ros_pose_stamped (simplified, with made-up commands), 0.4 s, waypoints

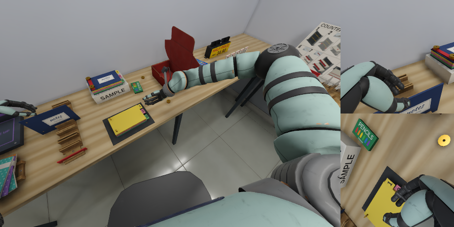R 524 -13 116, -5 99 -15, 27 -13 -95, 23, tips 13 22 105, 17 57 106, 4 57 105. L 540 442 147, 18 -57 -80, -93 -35 4, 16, tips 13 -25 105, 18 -54 105, 3 -53 105. Base. Camera 141 -19 544, 54 -17 -82, -25 -97 4
right_pose: {position: {x: 0.5237, y: -0.0125, z: 0.1165}, orientation: {x: -0.749, y: -0.119, z: -0.072, w: 0.647}}
right_gripper: {position: 0.0230}
right_thumb: {thumb_x: 0.0129, thumb_y: 0.0217, thumb_z: 0.1045}
right_index: {index_x: 0.0173, index_y: 0.0571, index_z: 0.1056}
right_middle: {middle_x: 0.0037, middle_y: 0.0575, middle_z: 0.1055}
left_pose: {position: {x: 0.5400, y: 0.4424, z: 0.1468}, orientation: {x: 0.784, y: -0.533, z: 0.248, w: 0.197}}
left_gripper: {position: 0.0164}
left_thumb: {thumb_x: 0.0126, thumb_y: -0.0246, thumb_z: 0.1047}
left_index: {index_x: 0.0179, index_y: -0.0538, index_z: 0.1053}
left_middle: {middle_x: 0.0031, middle_y: -0.0534, middle_z: 0.1049}
base: {forward: 0.0000, left: 0.0000, turn_left: 0.000}

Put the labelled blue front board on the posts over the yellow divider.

right_pose: {position: {x: 0.5277, y: 0.0288, z: 0.1410}, orientation: {x: -0.601, y: -0.258, z: -0.179, w: 0.735}}
right_gripper: {position: 0.0228}
right_thumb: {thumb_x: 0.0132, thumb_y: 0.0216, thumb_z: 0.1045}
right_index: {index_x: 0.0172, index_y: 0.0572, index_z: 0.1055}
right_middle: {middle_x: 0.0038, middle_y: 0.0576, middle_z: 0.1054}
left_pose: {position: {x: 0.5397, y: 0.4424, z: 0.1468}, orientation: {x: 0.784, y: -0.533, z: 0.248, w: 0.197}}
left_gripper: {position: 0.0160}
left_thumb: {thumb_x: 0.0126, thumb_y: -0.0252, thumb_z: 0.1044}
left_index: {index_x: 0.0178, index_y: -0.0541, index_z: 0.1056}
left_middle: {middle_x: 0.0031, middle_y: -0.0532, middle_z: 0.1045}
